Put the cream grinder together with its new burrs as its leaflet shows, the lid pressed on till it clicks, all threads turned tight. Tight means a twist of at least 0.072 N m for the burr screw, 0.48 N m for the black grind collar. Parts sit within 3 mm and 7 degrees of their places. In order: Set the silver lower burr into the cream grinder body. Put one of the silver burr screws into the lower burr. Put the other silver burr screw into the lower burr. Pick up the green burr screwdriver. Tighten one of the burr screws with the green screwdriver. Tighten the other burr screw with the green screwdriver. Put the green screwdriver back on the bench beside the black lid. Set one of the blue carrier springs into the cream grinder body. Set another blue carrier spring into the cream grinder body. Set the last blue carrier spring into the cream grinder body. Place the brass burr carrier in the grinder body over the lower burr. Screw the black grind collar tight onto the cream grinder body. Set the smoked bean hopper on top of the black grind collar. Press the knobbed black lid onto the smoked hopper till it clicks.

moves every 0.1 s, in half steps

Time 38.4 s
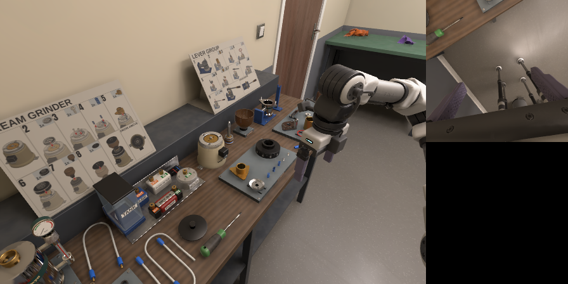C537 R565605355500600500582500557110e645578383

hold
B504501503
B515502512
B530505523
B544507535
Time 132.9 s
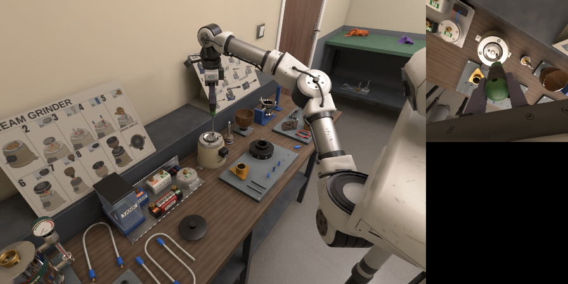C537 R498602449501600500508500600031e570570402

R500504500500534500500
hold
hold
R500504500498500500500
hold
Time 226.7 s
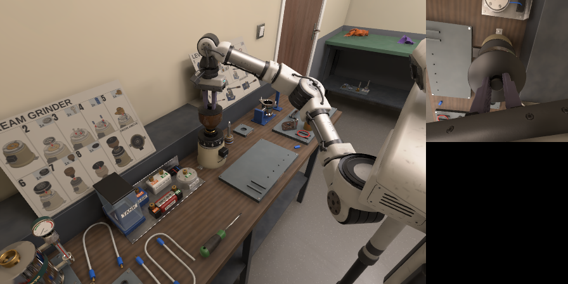C537 R496608447499600499406499534020e577584424

hold
hold
hold
hold
R500496500
R500476500
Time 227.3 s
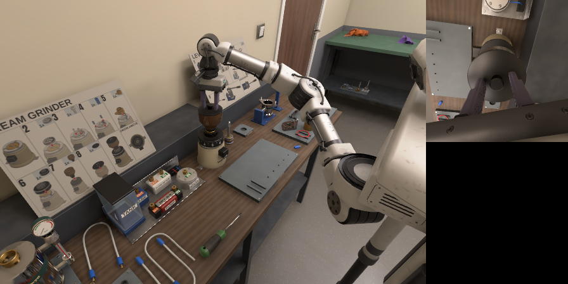C537 R496608447499600499406499534040e577585424

R500456498
R510446490
R527450477
R553460458
R573468439e577490501
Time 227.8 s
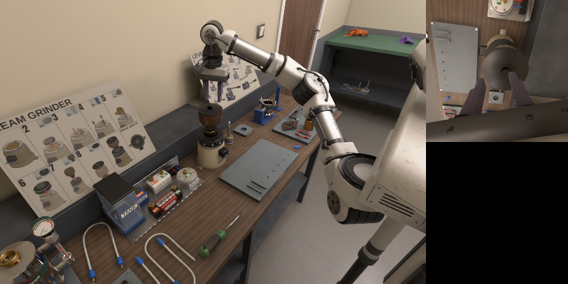C537 R500598444499600499406499534040e581579422

R586478427
R586484425
R571490439
R552494455
R527498475
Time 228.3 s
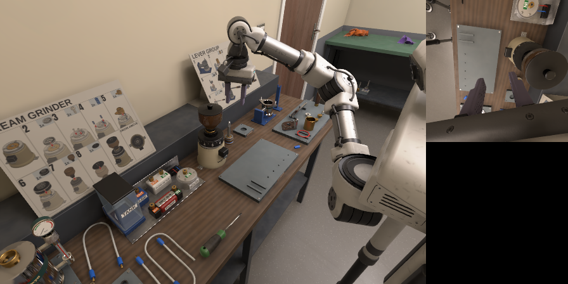C537 R520593427499600500406499534040e600578421

hold
hold
hold
hold
hold
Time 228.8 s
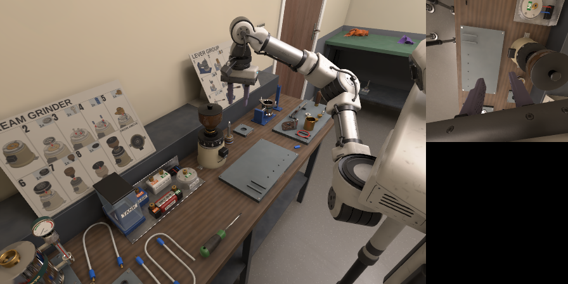C537 R521593426499600499406500534040e601578420

hold
hold
hold
hold
hold
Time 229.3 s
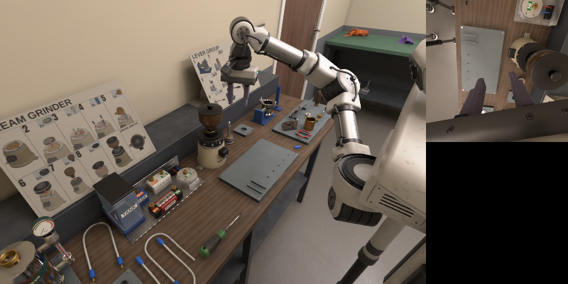C537 R521593426499600499406500534040e601578420

done
